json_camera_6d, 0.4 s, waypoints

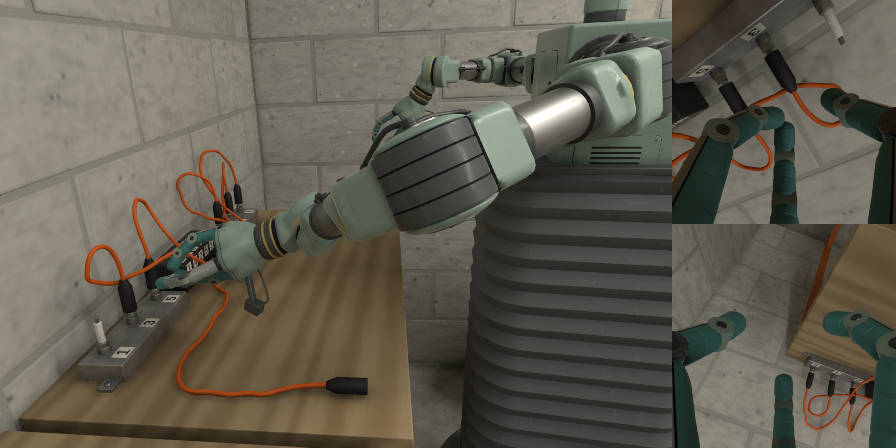R 155 -233 1320, -47 73 50, -36 36 -86, 70, tips 0 -43 147, 37 22 147, -37 21 147. L -248 73 710, -93 31 21, -12 31 -94, 23, tips 0 42 147, 7 -4 147, -8 -4 147. Base. Camera 425, -4 -94 -34
{"right": {"position": [0.155, -0.233, 1.320], "rotation": [0.807, 0.583, -0.099, -0.365, 0.359, -0.859], "gripper": 0.070, "thumb": [0.000, -0.043, 0.147], "index": [0.037, 0.022, 0.147], "middle": [-0.037, 0.021, 0.147]}, "left": {"position": [-0.248, 0.073, 0.710], "rotation": [0.356, 0.900, 0.250, -0.115, 0.308, -0.944], "gripper": 0.023, "thumb": [0.000, 0.042, 0.147], "index": [0.007, -0.004, 0.147], "middle": [-0.008, -0.004, 0.147]}, "base": [0.000, 0.000, 0.000]}

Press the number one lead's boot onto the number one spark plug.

{"right": {"position": [0.156, -0.233, 1.320], "rotation": [0.807, 0.583, -0.099, -0.365, 0.359, -0.859], "gripper": 0.070, "thumb": [0.000, -0.043, 0.147], "index": [0.037, 0.022, 0.147], "middle": [-0.037, 0.021, 0.147]}, "left": {"position": [-0.146, 0.067, 0.654], "rotation": [0.818, 0.568, 0.083, -0.129, 0.323, -0.937], "gripper": 0.023, "thumb": [0.000, 0.042, 0.146], "index": [0.006, -0.004, 0.146], "middle": [-0.007, -0.004, 0.147]}, "base": [0.000, 0.000, 0.000]}
